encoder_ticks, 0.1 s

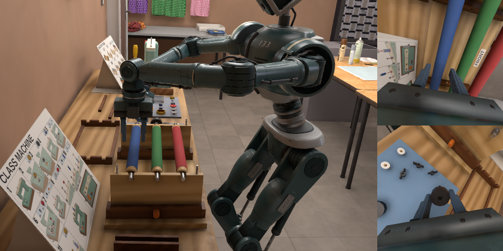R joints 70 58 -88 89 -68 55 -116, 492 -230 90, 8 57 -82, 70 55 45, 43. L joints 93 28 -97 68 -85 86 -60, 575 183 187, 0 0 -100, -99 16 0, 46. Torso joints 388. Base. Camera 700 1243 651, -25 -90 -37, -97 25 5
2843,2712,1050,3060,1270,2677,729,43,3104,2371,946,2823,1078,3025,1365,46,388,0,0,2048

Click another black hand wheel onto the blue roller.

2763,2691,1119,3020,1451,2626,744,33,3104,2373,946,2826,1076,3023,1366,46,388,0,0,2048
